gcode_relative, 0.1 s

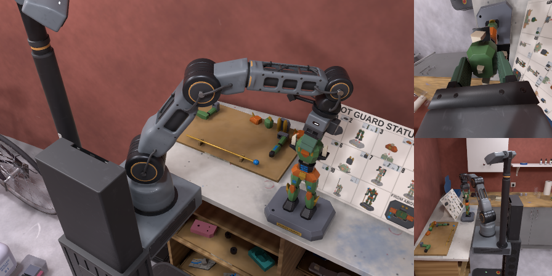R 304 -402 313, -17 17 -97, 99 3 -17, 51. Base. Camera -615 -714 1121, 62 45 -64, 56 -83 -4

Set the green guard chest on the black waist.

G91 G1 X0.2 Y-0.2 Z-2.7 A0.0 B0.0 C0.0 S41.0
